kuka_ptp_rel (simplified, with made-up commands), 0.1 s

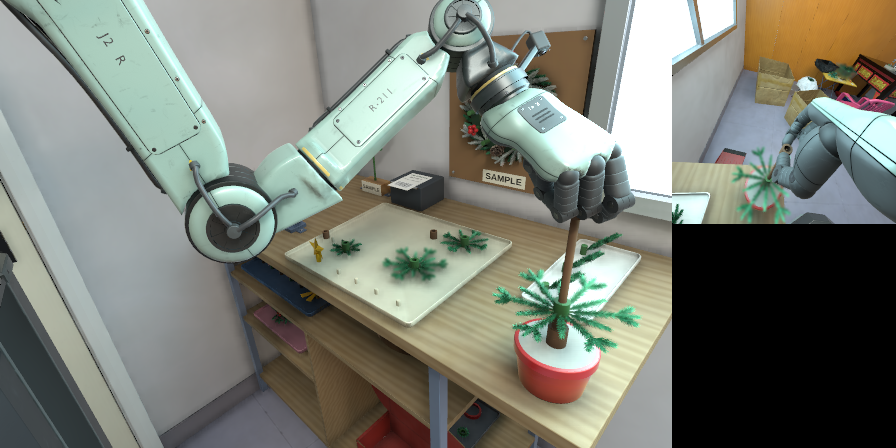R joints 16 10 114 -37 -102 78, 535 -251 278, 29 -7 -95, -23 -97 0, 4, tips 22 39 128, 24 70 131, 8 54 75, -14 52 68. Torso joints 833. Camera 73 -480 521, 44 78 -44, 84 -54 -12

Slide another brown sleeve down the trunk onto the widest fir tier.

PTP_REL {A1 0.00, A2 -0.37, A3 -0.44, A4 0.10, A5 0.66, A6 0.51}
GRIP(0.0)
